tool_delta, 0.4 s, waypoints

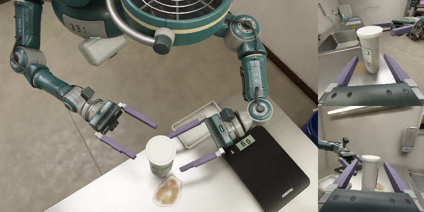R -40 563 184, 83 -13 -55, -55 0 -83, 80. L 50 619 168, -88 34 -35, -37 0 93, 80. Camera 736, 0 90 44, 100 0 0

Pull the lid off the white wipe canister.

R501500561499500500500 L483502573499500499500
